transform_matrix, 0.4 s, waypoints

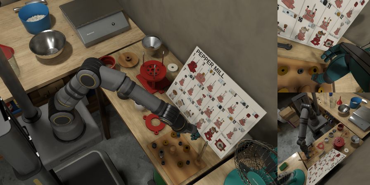R 456 -331 110, -8 5 -100, 83 -55 -9, 44, tips 13 11 104, 18 68 105, 3 68 105. Base. Camera -2 -683 1183, 31 49 -81, 84 -54 0
matrix: 0.550 0.832 -0.076 0.456 0.835 -0.547 0.053 -0.331 0.002 -0.093 -0.996 0.110; gripper: 0.044; thumb: 0.013 0.011 0.104; index: 0.018 0.068 0.105; middle: 0.003 0.068 0.105
base: 0.000 0.000 0.000

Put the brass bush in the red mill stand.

matrix: 0.578 0.816 0.001 0.448 0.816 -0.578 0.002 -0.368 0.002 0.000 -1.000 0.066; thumb: 0.012 0.011 0.105
